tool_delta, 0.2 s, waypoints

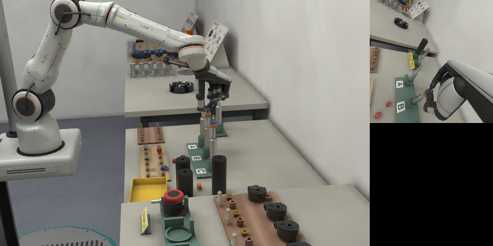R 75 499 1463, 2 100 3, 56 -3 83, 6, tips 25 46 155, 25 82 158, 9 64 89, -14 61 79, -31 59 72. Base. Camera 701, -1 35 94, 100 3 0

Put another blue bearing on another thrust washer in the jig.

R500500505500500500494t501511496i503490495m500500500r500500500l501500500
